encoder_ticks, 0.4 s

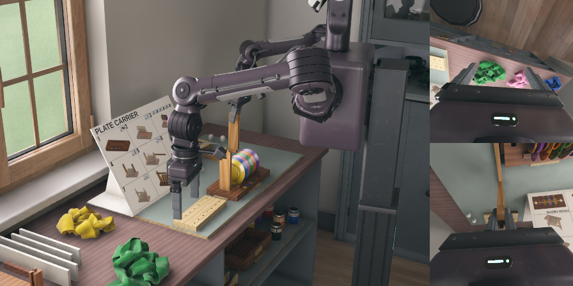R joints 104 76 -109 110 -73 -10 136, 473 -380 202, 25 -6 -97, 23 97 -1, 13. L joints 16 121 -27 112 -70 25 104, 332 506 286, 0 0 -100, 0 100 0, 110. Torso joints 776. Base. Camera -159 1765 973, 29 -88 -36, -95 -32 0
3229,2914,804,3301,1216,1934,3594,13,2230,3427,1738,3320,1250,2327,3236,110,776,0,0,2048

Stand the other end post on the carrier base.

3209,2974,823,3518,1172,1878,3737,7,2227,3426,1740,3319,1249,2326,3237,110,776,0,0,2048
